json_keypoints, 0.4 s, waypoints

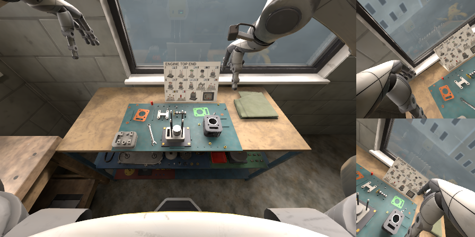R 531 -183 430, 0 0 -100, 100 0 0, 74, tips 9 -10 133, 17 112 134, 6 47 80, -11 43 72. L 593 322 505, 0 0 -100, -100 0 0, 104, tips 9 10 133, 25 -112 135, 6 -113 135, -11 -113 131. Base. Head 0 50. Camera 133 0 667, 64 0 -77, 0 -100 0
{"right": {"points": [531.6, -182.8, 549.8, 484.6, -182.9, 429.9, 578.2, -183.0, 429.7], "thumb": [8.7, -10.1, 133.0], "index": [16.9, 112.3, 133.9], "middle": [6.4, 47.2, 80.1], "ring": [-10.8, 43.0, 72.0]}, "left": {"points": [592.9, 322.6, 625.4, 530.8, 322.4, 505.5, 654.5, 322.4, 505.3], "thumb": [8.8, 9.9, 133.1], "index": [24.9, -112.5, 134.8], "middle": [6.5, -112.6, 135.3], "ring": [-11.4, -113.3, 131.3]}, "base": [0.0, 0.0, 0.000], "head": [-0.002, 0.873]}

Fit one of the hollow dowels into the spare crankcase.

{"right": {"points": [543.0, -193.5, 524.9, 501.4, -188.7, 405.0, 584.0, -191.8, 404.8], "thumb": [9.8, -2.4, 134.1], "index": [15.8, 100.6, 136.0], "middle": [6.4, 47.2, 80.6], "ring": [-10.9, 43.0, 71.6]}, "left": {"points": [592.8, 322.8, 625.3, 530.7, 322.7, 505.5, 654.4, 322.6, 505.2]}, "base": [0.0, 0.1, -0.001]}
